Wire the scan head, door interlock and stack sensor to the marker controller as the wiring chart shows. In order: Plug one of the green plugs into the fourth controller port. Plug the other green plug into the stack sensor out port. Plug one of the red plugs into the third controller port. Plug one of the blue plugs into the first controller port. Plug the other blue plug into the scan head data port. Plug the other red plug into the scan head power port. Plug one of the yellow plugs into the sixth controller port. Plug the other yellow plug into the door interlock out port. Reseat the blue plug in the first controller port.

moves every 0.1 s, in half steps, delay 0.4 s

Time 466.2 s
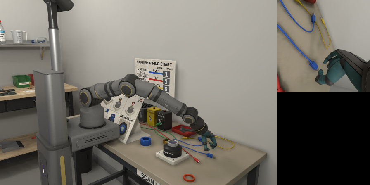C511 R585622492520593469580503560013t514521591i515557591m505536562e487543503

hold
R493516512500498500500
R487530520
R486540522
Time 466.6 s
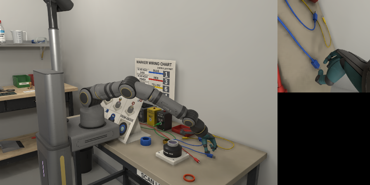C511 R586623491522593469579502561013t514521591i515557591m505536562e487545502

R490536518
R495524511
hold
R501504503
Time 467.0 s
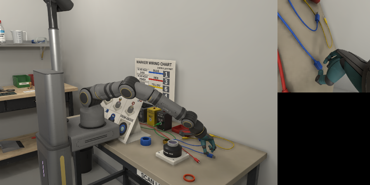C511 R585625493522593469579502562013t514521591i515557591m505536562e487545502

hold
Rt500503500i500497500
Rt500505500i500495500
hold
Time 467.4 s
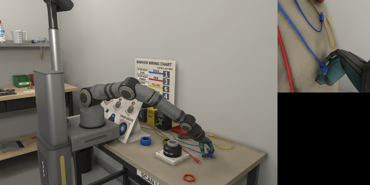C511 R583630495522593470579502562013t514521591i515557591m505536562e487546502

Ri500495500
Rt500502500i500495500
Ri501495500
R500498500t500499500i500499500
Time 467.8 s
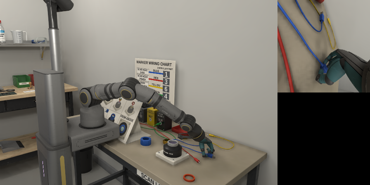C511 R584630495522593470579502562009t514524591i515554592m505536562e487546502

R500488500t501505496i502493496m500500499
R500474500t502514492i503487491m500500497
R499448502t503519488i504482487
R499432502t502518490m500500497
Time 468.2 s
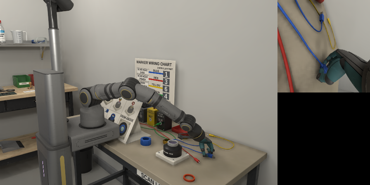C511 R584630495522593470579502562005t514526591i515550592m505536562e487546502

R499442502t502520489i504481487m500500497
R499464502
Rm500500497
hold
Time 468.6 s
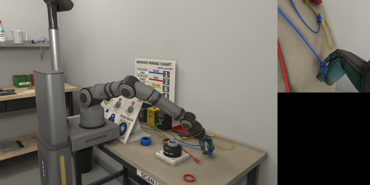C511 R584625495522593469579502562004t516527590i515549591m505536560e487544502

hold
Ri504481486m500500498
R499496502
R497480507499498502500
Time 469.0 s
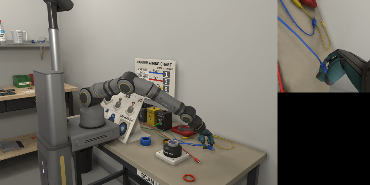C511 R584619495522593469579502562003t516527590i516549592m506536556e485540503

R490460518497494503500m500501498
R475440543492488509500
R459428569487480514500
R442418593482474521500
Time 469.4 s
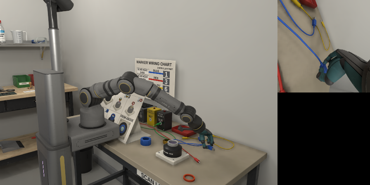C511 R583619495522593470579502562004t516527590i515549592m506536554e485539503

R432412608477470523500
R424414620474466526500
R417420627471466527500
R410434631467466527500
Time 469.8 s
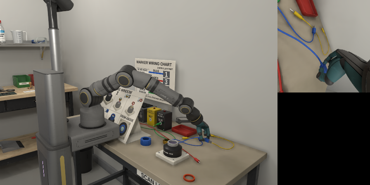C511 R580610501520592467574508567004t516527590i515549592m506537553e483532506

R406446631465468526500
R403460632460468526500
R401468634458470526500
R400478635457470525500
